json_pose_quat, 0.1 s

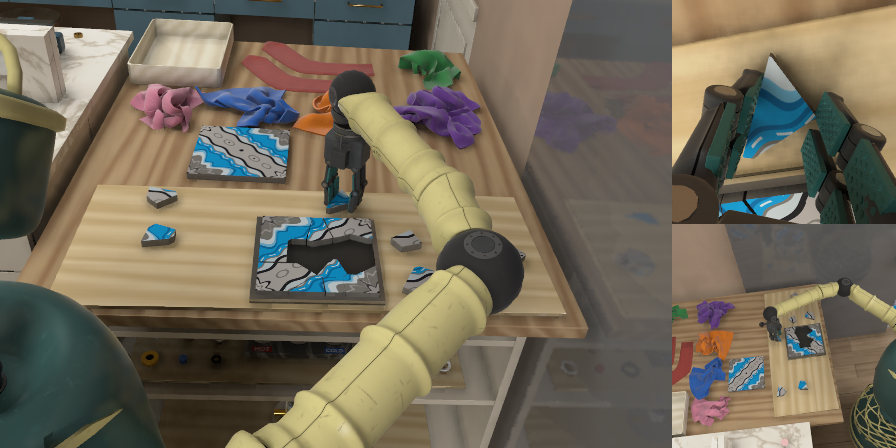R 826 152 856, -1 -1 -100, 26 -97 0, 40. Base. Camera -63 -492 1615, 64 47 -60, 63 -77 6
{"arm": {"position": [0.826, 0.152, 0.856], "rotation": [0.003, 0.991, 0.132, -0.005], "gripper": 0.040}, "base": [0.000, 0.000, 0.000]}

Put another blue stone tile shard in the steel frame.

{"arm": {"position": [0.826, 0.152, 0.857], "rotation": [0.002, 0.991, 0.132, -0.004], "gripper": 0.030}}
